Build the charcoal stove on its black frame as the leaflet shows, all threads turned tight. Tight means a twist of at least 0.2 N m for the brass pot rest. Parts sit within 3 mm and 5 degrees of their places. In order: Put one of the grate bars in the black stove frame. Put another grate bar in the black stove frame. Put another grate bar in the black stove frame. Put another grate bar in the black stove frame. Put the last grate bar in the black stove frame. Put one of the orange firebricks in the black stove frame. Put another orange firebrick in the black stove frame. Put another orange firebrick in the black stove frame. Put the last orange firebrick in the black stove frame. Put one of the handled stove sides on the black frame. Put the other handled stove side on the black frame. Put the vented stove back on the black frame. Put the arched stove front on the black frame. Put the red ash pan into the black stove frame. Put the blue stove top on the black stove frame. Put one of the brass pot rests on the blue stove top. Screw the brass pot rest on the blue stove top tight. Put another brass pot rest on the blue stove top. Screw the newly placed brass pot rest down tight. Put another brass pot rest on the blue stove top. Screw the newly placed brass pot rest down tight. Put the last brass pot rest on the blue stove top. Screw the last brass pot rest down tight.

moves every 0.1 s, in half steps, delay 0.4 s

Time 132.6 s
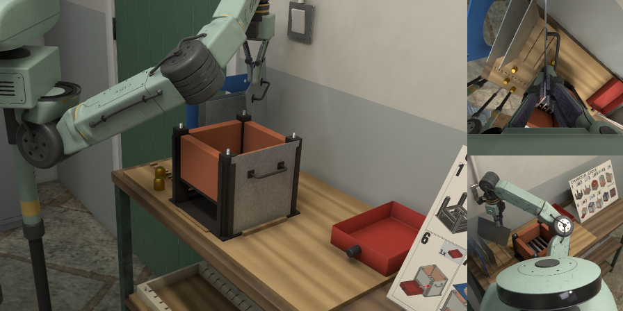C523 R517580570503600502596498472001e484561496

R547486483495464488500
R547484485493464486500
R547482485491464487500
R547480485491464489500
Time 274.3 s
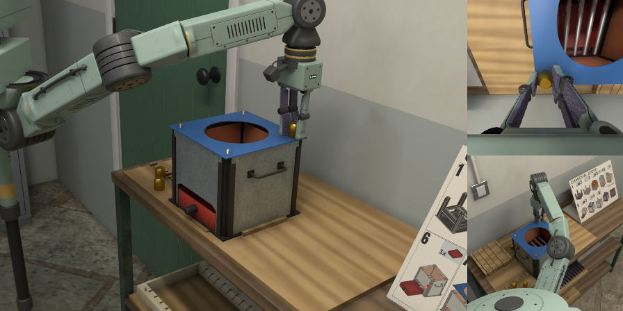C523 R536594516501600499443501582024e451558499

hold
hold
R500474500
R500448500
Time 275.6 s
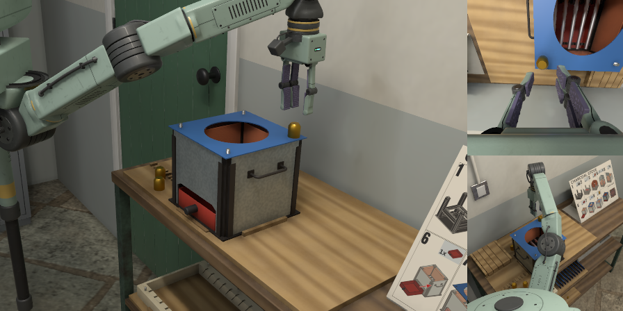C523 R539581521504600501436502577041e454555508

R501524546496462498500e514522499
R495520542496462502500
R489516541494464506500
R484516537495466508500
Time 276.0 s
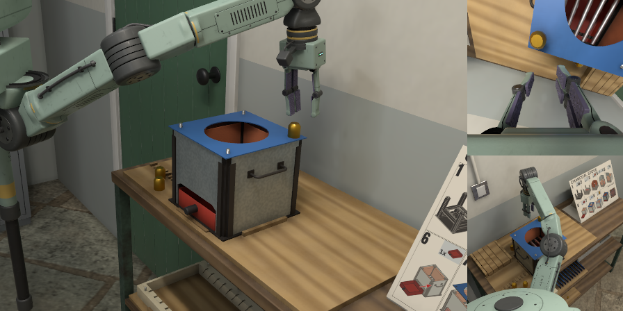C523 R543587532512599503419508558041e454557506

R485520539495464508500
R487528539494462506500
R489534539494462506500
R490540537496464504500
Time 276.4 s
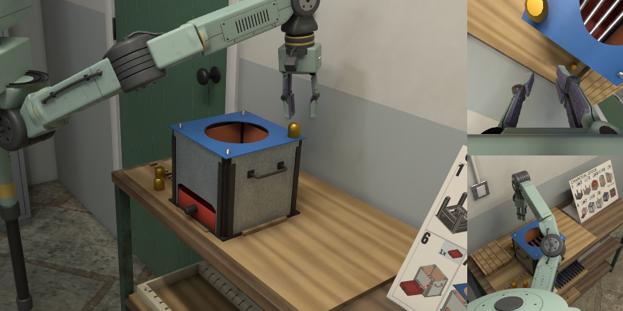C523 R542591541511599503406509534041e456560507

R490544537498464502500
R486544533498464502500
R484544529498462502500
R478544526500462502500
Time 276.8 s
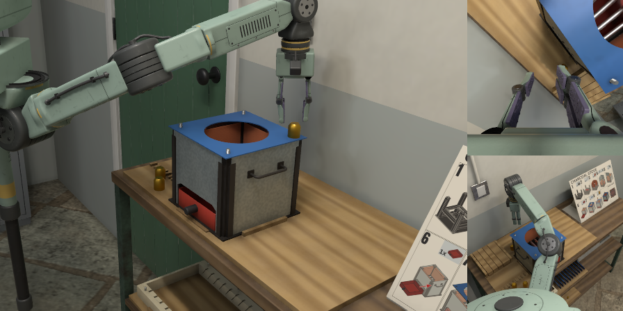C523 R539597549505600501400505507041e459563510

R471542520500462502500
R467538514500462502500
R463540513500464502500
R462546509500466504500
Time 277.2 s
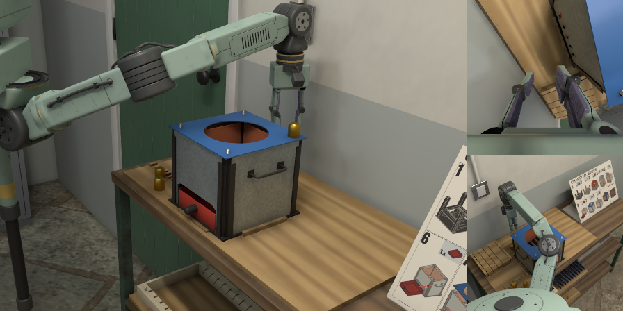C523 R536606556503600500402503480041e461566509

R464550506500470504500
R476546504500480502500
R488536503500490502500
R496520500
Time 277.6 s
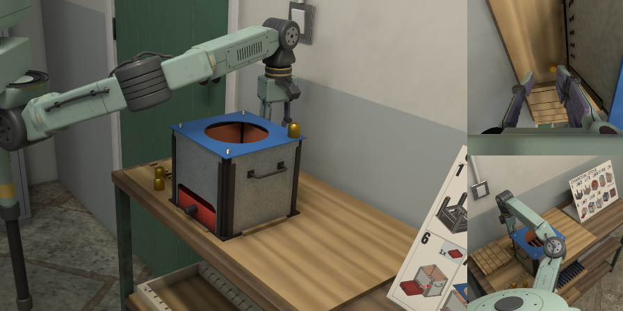C523 R530615560502600500411502454041e460570503

hold
R500500500
hold
hold
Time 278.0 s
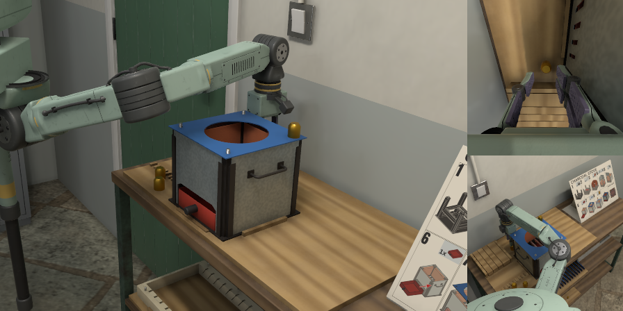C523 R524624561500600500420500440041e459574498

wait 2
R500520498
R500542498
R500558498
R500554498
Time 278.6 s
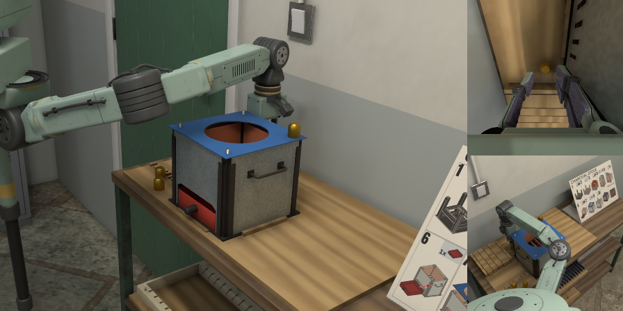C523 R524625561500600500420500440041e459574498

R500544498
R500530498
R500516500
hold
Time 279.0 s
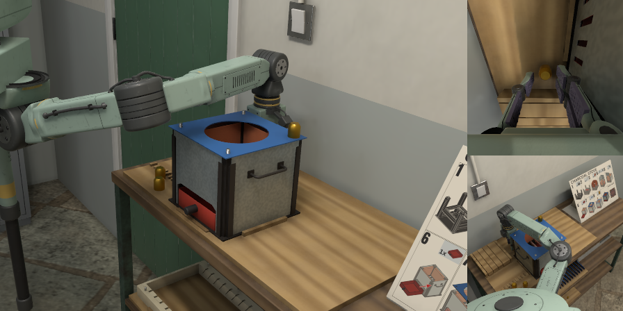C523 R524634560500600500420500440041e460577497

hold
R500498500500500500460
hold
hold
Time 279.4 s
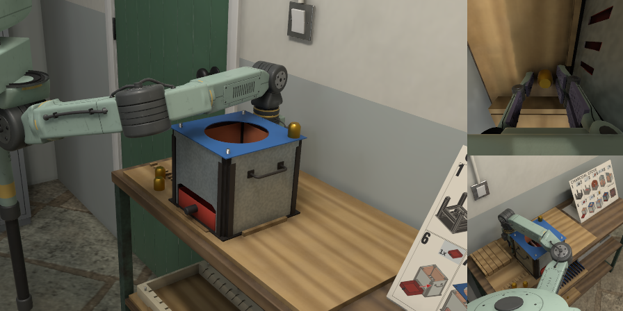C523 R524640560500600500420500440041e460580496

hold
hold
hold
hold
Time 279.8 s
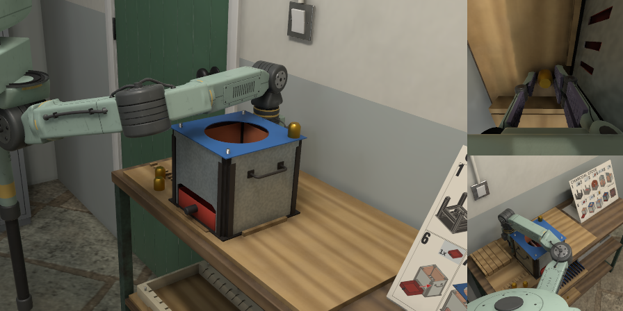C523 R524639560500600500420500440030e460580496

hold
hold
hold
R500472500
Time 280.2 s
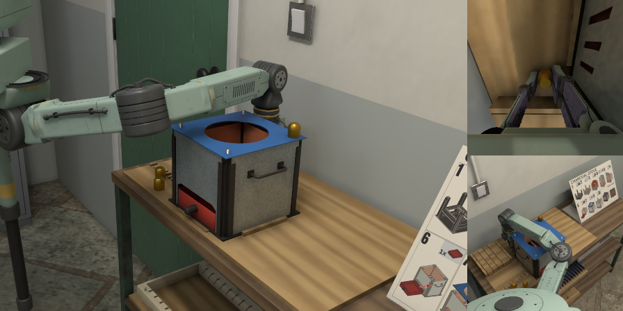C523 R524639560500600500420500440025e460580496

R500444500
R504420506498492500500
R511416509498482500500
R515424515498472502500
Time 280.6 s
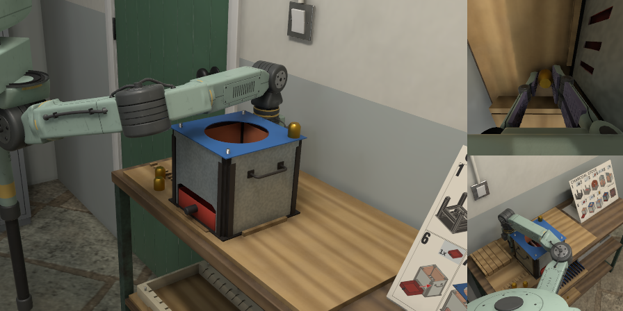C523 R524639560500600500420500440025e460580496

R517442513498466502500
R517452515498462504500
R517456513498460502500
R515460509500460502500
